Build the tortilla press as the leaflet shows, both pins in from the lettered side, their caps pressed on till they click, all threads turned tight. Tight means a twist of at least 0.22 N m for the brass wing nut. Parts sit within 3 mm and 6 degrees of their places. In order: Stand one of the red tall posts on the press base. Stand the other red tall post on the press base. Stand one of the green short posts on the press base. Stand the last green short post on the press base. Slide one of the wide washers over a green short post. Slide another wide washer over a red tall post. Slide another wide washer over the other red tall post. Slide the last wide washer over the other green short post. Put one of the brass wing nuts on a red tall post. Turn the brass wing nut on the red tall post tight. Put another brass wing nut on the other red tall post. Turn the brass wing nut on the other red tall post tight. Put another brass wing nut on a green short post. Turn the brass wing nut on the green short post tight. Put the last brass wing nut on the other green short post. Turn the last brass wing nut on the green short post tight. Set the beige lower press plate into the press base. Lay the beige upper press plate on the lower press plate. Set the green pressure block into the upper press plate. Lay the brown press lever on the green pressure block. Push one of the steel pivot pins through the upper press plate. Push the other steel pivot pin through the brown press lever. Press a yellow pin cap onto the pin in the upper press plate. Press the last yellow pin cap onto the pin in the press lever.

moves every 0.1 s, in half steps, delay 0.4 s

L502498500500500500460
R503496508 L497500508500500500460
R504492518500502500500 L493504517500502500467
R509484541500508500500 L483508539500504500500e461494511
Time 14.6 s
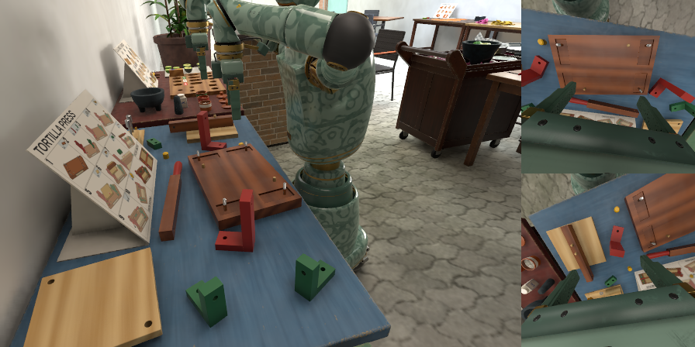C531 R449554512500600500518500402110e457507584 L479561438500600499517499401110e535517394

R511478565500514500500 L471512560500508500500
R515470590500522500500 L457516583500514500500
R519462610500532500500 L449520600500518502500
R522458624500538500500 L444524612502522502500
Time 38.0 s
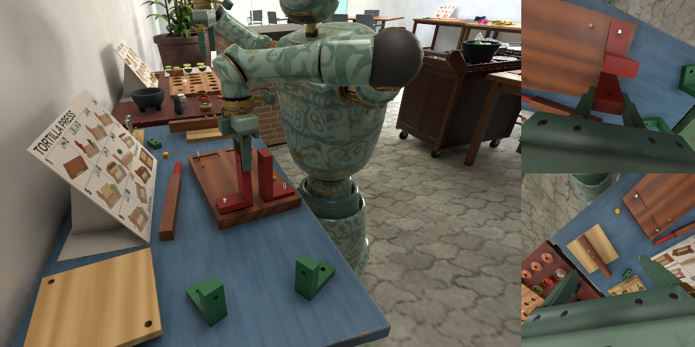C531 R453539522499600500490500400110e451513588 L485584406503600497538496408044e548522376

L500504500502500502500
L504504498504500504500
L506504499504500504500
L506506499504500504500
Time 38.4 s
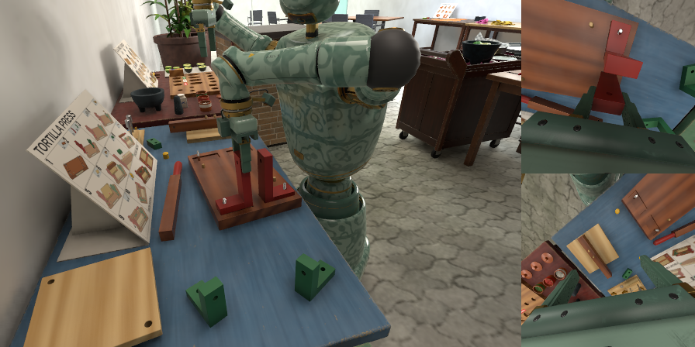C531 R454539522499600500490500400110e451513588 L484585407504600496538495408044e547522376

L506506497504500504500
hold
hold
L502504500
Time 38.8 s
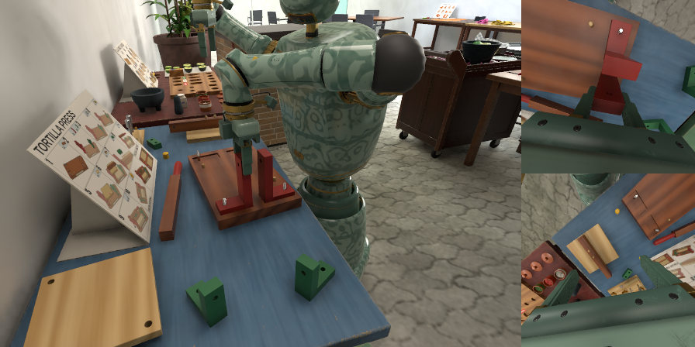C531 R453539522499600500490500400110e451513588 L485586406501600498539498408044e549523375

hold
L502498500
hold
hold
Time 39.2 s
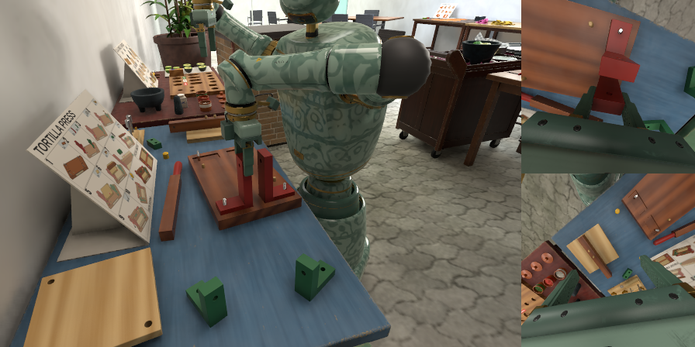C531 R453539522499600500490500400110e451513588 L485586406499600500539500408044e551525374

hold
L500498500500500500514
L500500500
hold
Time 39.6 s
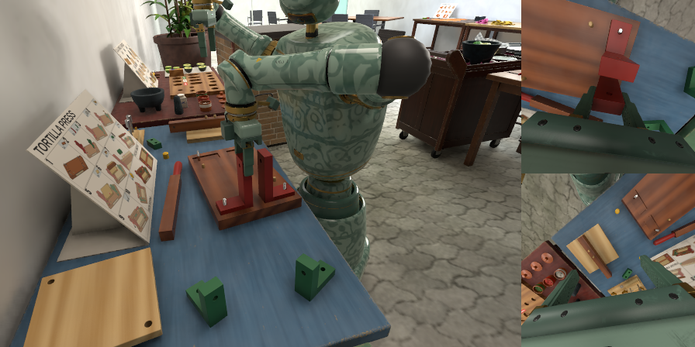C531 R453539522499600500490500400110e451513588 L485586406500600500539500408044e551525374

hold
L502496500
L502490500
L500478500
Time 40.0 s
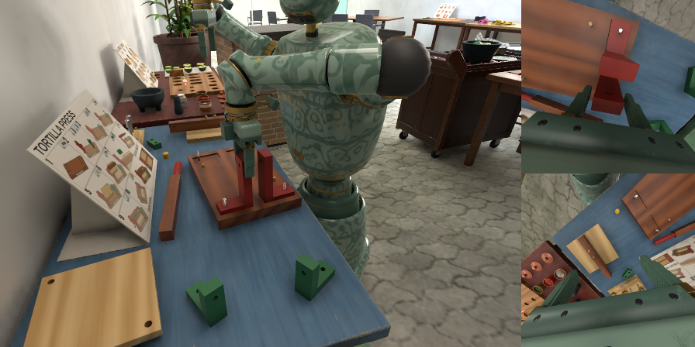C531 R454539522499600500490500400110e451513588 L485586406500600500539500408058e551525374

L496452496500498500500
L491436485500490500500
L468458451500468500500
L447496417500444500496
L442520399500428498500
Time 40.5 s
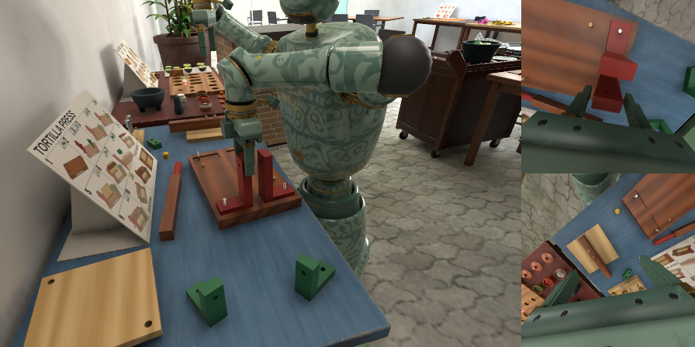C531 R454539522499600500490500400110e451513588 L485584406500600500539500408058e551524374

L450526399498422500500
L462524404498418500500
L470522407498418502500
L480522404498418502500e476524498
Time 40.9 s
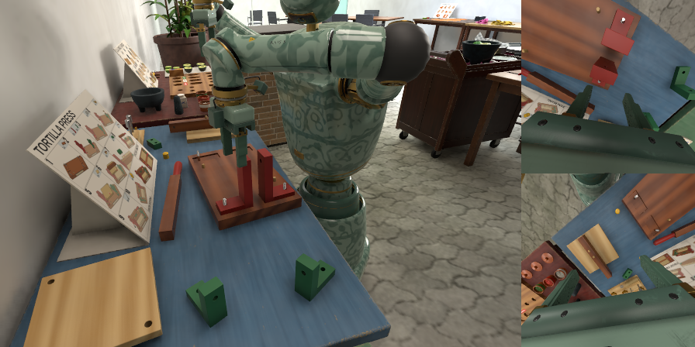C531 R454539522499600500490500400110e451513588 L479576396499600500558500418054e549520376

L488522403498418500500e481536492
L496522401498416500500e480536496
L505520398498416500500e482534498
L517520391498418500500e484536499
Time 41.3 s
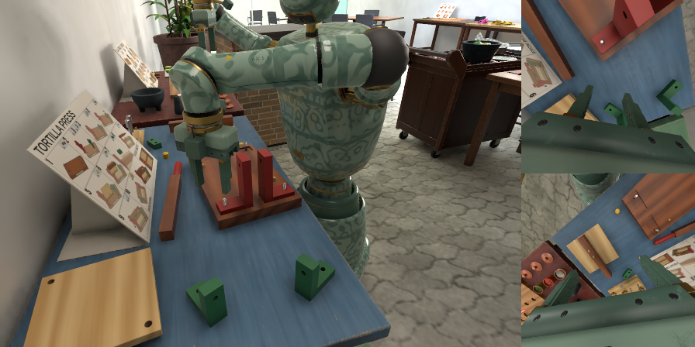C531 R454539522499600500490500400110e451513588 L470581376500600500593500463054e543522378

L526524386498424500500e478544500
L527526396496440500500
L523528418496458500500
L516528453
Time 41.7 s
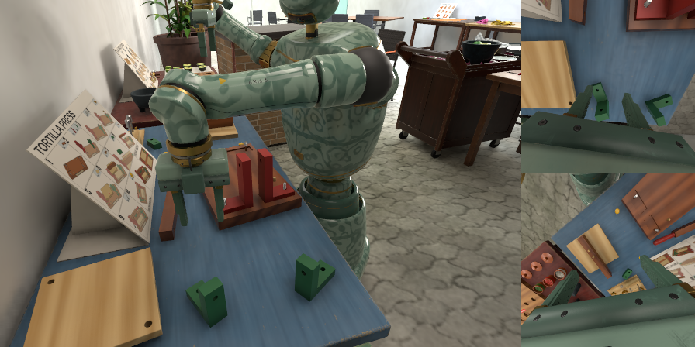C531 R453539522499600500490500400110e451513588 L469585356501600500598499522054e538529377

L508528481498494500500
L502518494
hold
hold
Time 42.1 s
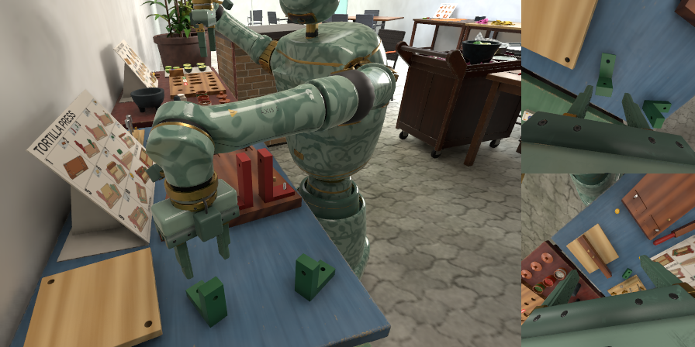C531 R453539521499600500490500400110e451513588 L474590335501600501579499561054e532537378

hold
hold
hold
hold
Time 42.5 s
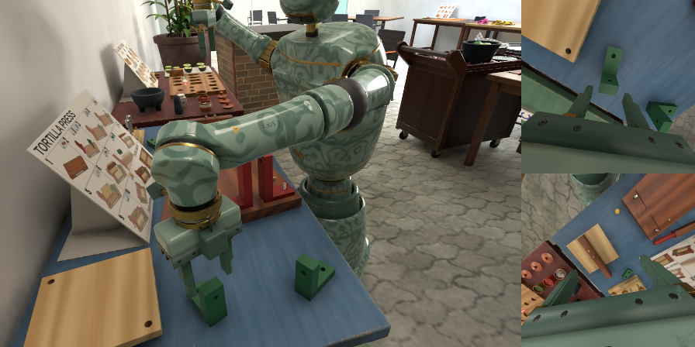C531 R453539521499600500490500400110e451513588 L474594333501600500577499564054e531540378

hold
hold
L500498502
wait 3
L500516504
L498532506500498500500
L500540504
L500540502
L502536500
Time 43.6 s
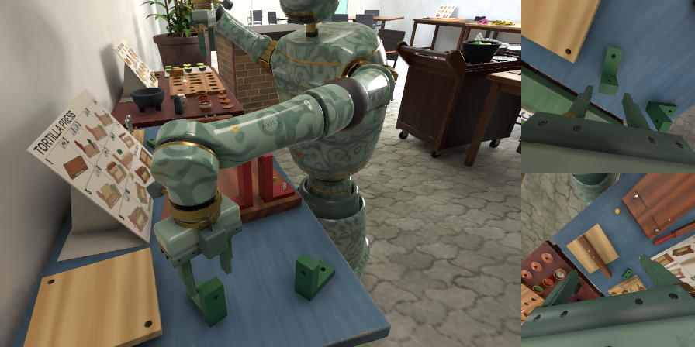C531 R453539522499600500490500400110e451513588 L474594333501600500577500563054e531540378

L502530500
L500518500
hold
hold
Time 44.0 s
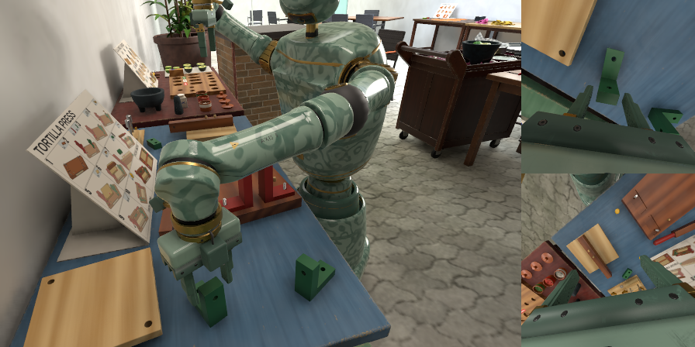C531 R453539522499600500490500400110e451513588 L474601334501600500577499564054e531543378

hold
L502498500500500502460
L502498500500500502460
L502498500500500500460
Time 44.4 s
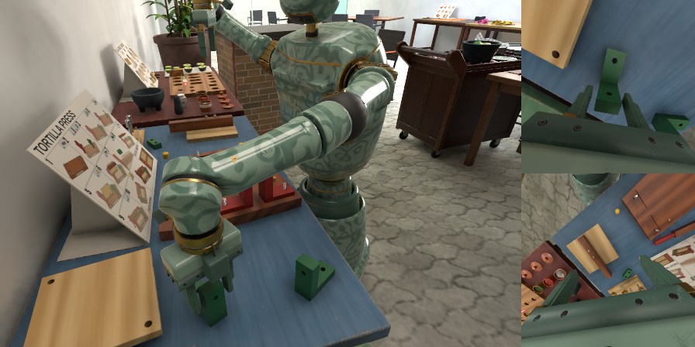C531 R453539522499600500490500400110e451513588 L474606334501600500577499564054e531545377

L500498500500500500490
L500498502500500500490
L502498502500500500490
L502498500
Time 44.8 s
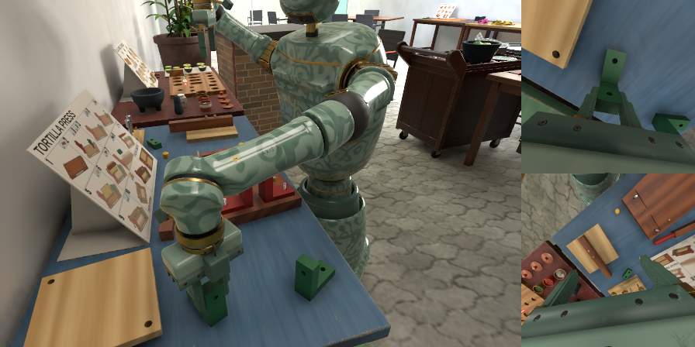C531 R454539522499600500490500400110e451513588 L474606334500600500577500564035e532545377

hold
hold
hold
hold
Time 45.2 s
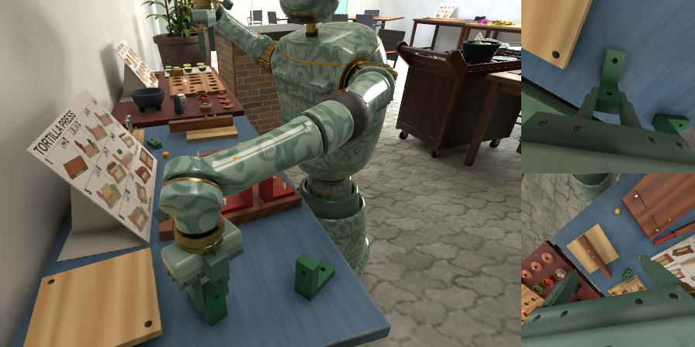C531 R453539522499600500490500400110e451513588 L474606334500600500577500564035e532545377

L502486500
L500472502
L500446502
L499422506
L499398514
L498384524500504500500
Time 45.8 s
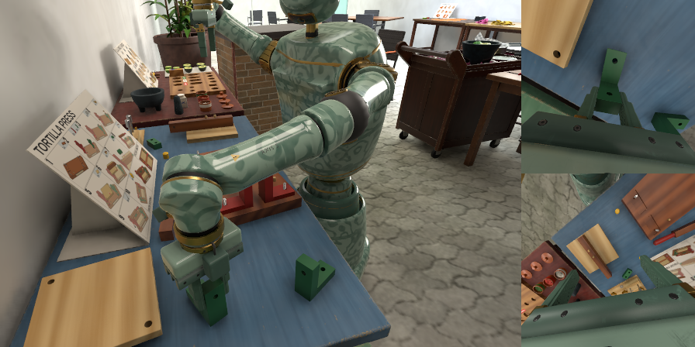C531 R453539521499600500490500400110e451513588 L474604333500600500577500564035e532545377

L495380540500524500500
L493386554502548500500
L492402568502568498500
L492422576502576498500
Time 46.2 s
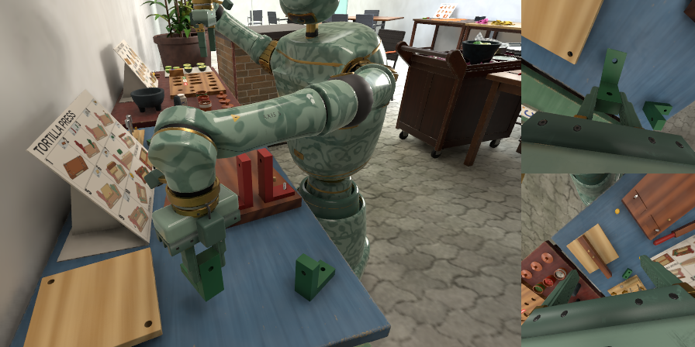C531 R453539521499600500490500400110e451513588 L474587335500600500577500564035e532538378

L491442580502580498500
L491456580502580500500
L491468580502582500500
L491478580502582500500
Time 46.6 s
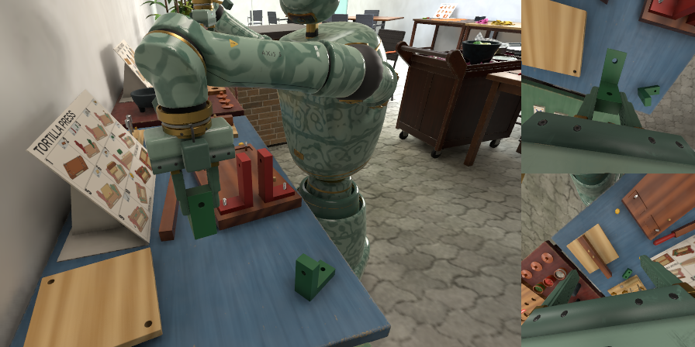C531 R454539522499600500490500400110e451513588 L472565347500600499595500531035e535527379

L491484580502582498500
L491490578502580498500
L492494576502582500500
L494498572502582500500
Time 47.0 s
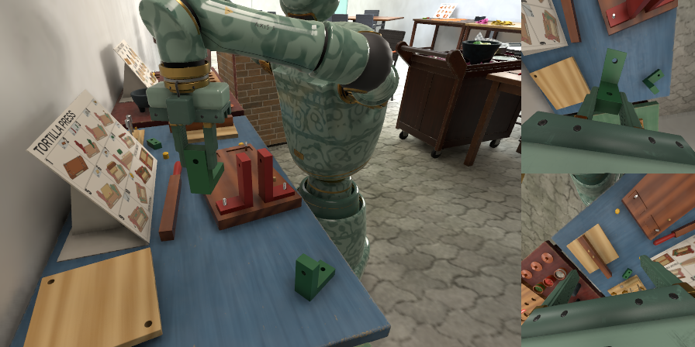C531 R454539522499600500490500400110e451513588 L470557363500600500597500474035e538523379

L494500570500580500500
L494500570500580498500
L492502570500580498500
L492502568502578500500
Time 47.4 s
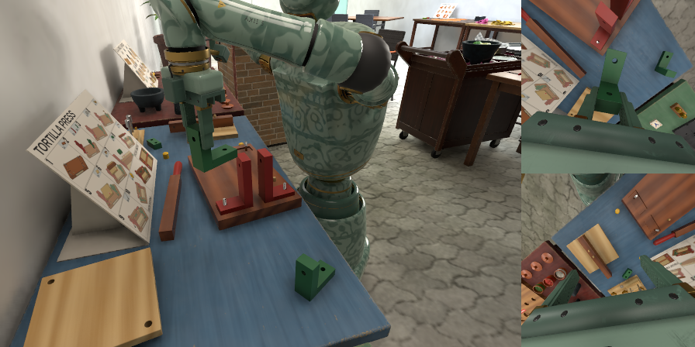C531 R453539522499600500490500400110e451513588 L468555379500600500566500425035e538523379

L494502566502578500500e481502508
L495500564500580500500e483492513
L494498566500580500500e479494514
L494498568500580500500e475498516
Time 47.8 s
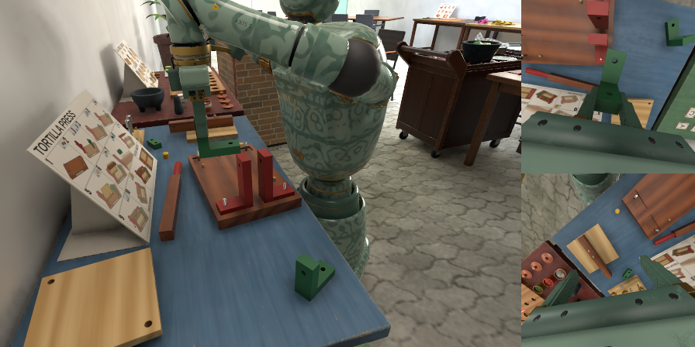C531 R453539522499600500490500400110e451513588 L467555393500600500513500401035e534525380

L494502568502580500500e475500516
L492500568502580500500e470500520
L492500568500578500500e470498522
L494500568500578500500e468500523
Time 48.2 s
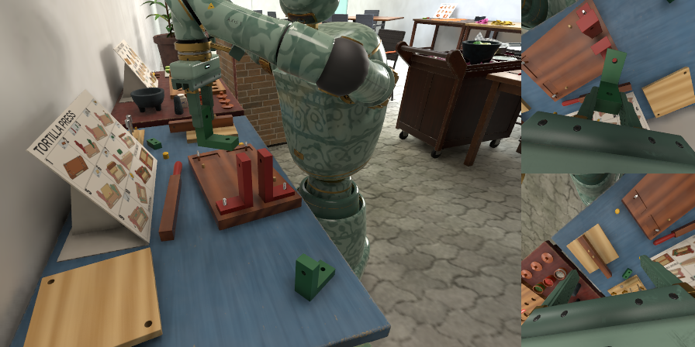C531 R454539522499600500490500400110e451513588 L465556406500600500457500410035e530525382

L494500570500580500500e470502524
L494498570500580500500e465500529
L494500572500580500500e465500531
L492500576502580500500e463502535
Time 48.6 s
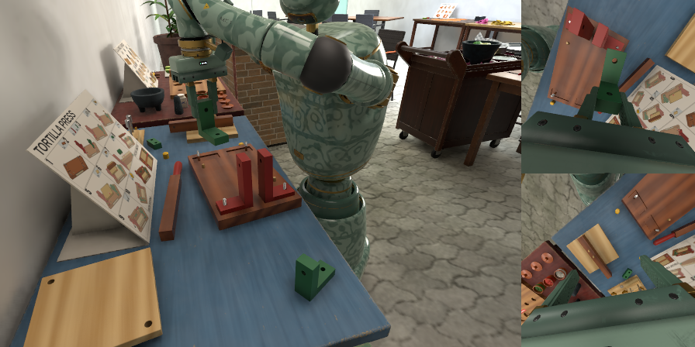C531 R454539522499600500490500400110e451513588 L464556421500600500414500448035e524525386

L489500577502578500500e463500539
L491500580500578502500e460500545
L493508586500580502500e460510545
L490516590500580502500e455516552
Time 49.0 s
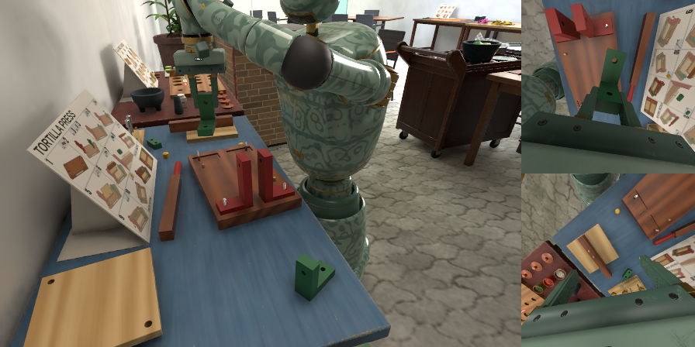C531 R454539522499600500490500400110e451513588 L462557436501600499400501505035e517525392

L490536592500580500500e451538554
L490556590502576500500e453550552
L492584574502560500500
L495600556502540502500
